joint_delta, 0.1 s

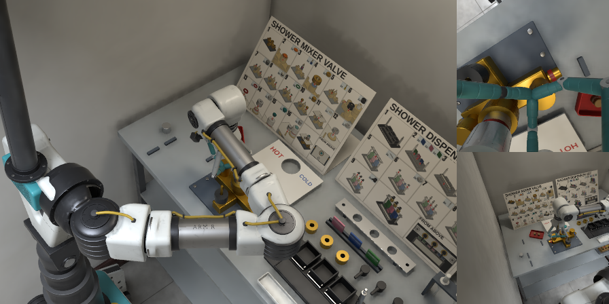R joints 97 47 -87 129 93 -93 55, 485 -126 63, 0 0 -100, 89 45 1, 0, tips 0 -7 168, 5 2 168, -5 3 168. Torso joints 286. Camera -202 -833 1417, 43 44 -79, 75 -66 4

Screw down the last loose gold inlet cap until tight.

R498500498500498501500500t500507495i491496495m509495495
